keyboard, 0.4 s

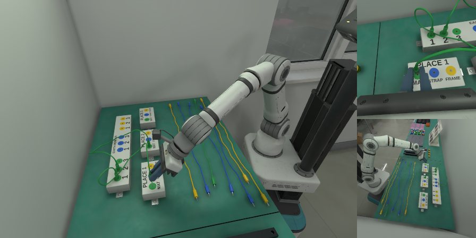R -93 525 406, -63 77 -12, -15 4 99, 12. Base. Camera 1424, -1 59 81, 100 1 0

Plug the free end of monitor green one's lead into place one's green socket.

> d2 f5 s1 i1 q2 j2 x12
